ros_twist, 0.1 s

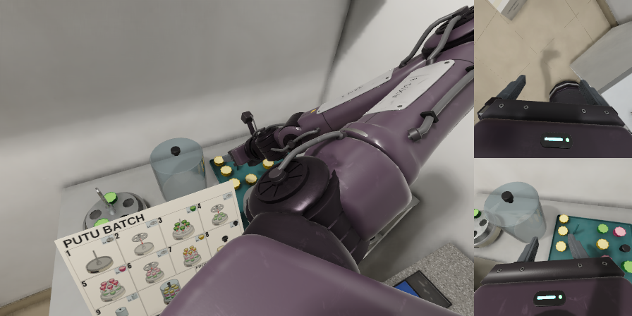R 309 -568 233, 64 -33 -69, -46 -89 0, 60. L 557 264 84, 10 0 -99, 0 -100 0, 110. Base. Head -66 45. Camera 86 -77 749, 28 -65 -70, -92 -40 0

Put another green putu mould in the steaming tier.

right_twist: {linear: {x: -0.238, y: -0.035, z: -0.047}, angular: {x: 0.15, y: 0.20, z: -0.68}}
right_gripper: {position: 0.060}
left_twist: {linear: {x: 0.000, y: 0.000, z: 0.000}, angular: {x: 0.00, y: 0.00, z: 0.00}}
left_gripper: {position: 0.110}
cmd_vel: {linear: {x: 0.000, y: 0.000}, angular: {z: 0.00}}
head: {pan: 0.00, tilt: 0.00}
